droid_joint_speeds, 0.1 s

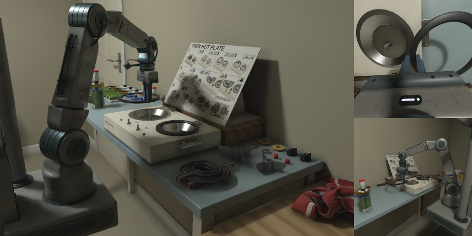R joints -23 14 11 97 -3 69 33, 457 249 114, -1 -1 -100, -3 100 -1, 16. Torso joints 379. Base. Camera -83 -899 412, 49 82 -29, 86 -51 0

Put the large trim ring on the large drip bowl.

[0.36, -0.41, -0.17, 0.54, 0.10, -0.14, -0.56, 1.00, 0.000, 0.000, 0.000, 0.00]
